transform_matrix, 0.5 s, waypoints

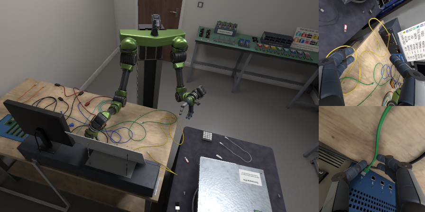R 667 -560 892, 22 -11 -97, -22 96 -16, 21, tips 0 -20 145, 12 19 147, -12 19 146. L 644 136 1099, 61 -47 -63, 11 -74 66, 84, tips 0 51 145, 12 -50 147, -12 -50 147. Base. Camera 1496 -327 2107, -68 21 -70, 21 97 8
right matrix: -0.951 -0.223 0.216 0.667 -0.250 0.962 -0.108 -0.560 -0.184 -0.157 -0.970 0.892; gripper: 0.021; thumb: 0.000 -0.020 0.145; index: 0.012 0.019 0.147; middle: -0.012 0.019 0.146
left matrix: 0.781 0.112 0.615 0.644 0.475 -0.745 -0.469 0.136 0.405 0.658 -0.635 1.099; gripper: 0.084; thumb: 0.000 0.051 0.145; index: 0.012 -0.050 0.147; middle: -0.012 -0.050 0.147
base: 0.000 0.000 0.000

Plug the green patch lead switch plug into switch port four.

right matrix: -0.951 -0.223 0.216 0.667 -0.250 0.962 -0.108 -0.561 -0.184 -0.157 -0.970 0.891; gripper: 0.006; thumb: 0.000 -0.008 0.145; index: 0.012 0.028 0.147; middle: -0.012 0.001 0.142
left matrix: 0.781 0.111 0.615 0.644 0.475 -0.745 -0.468 0.136 0.406 0.658 -0.634 1.099
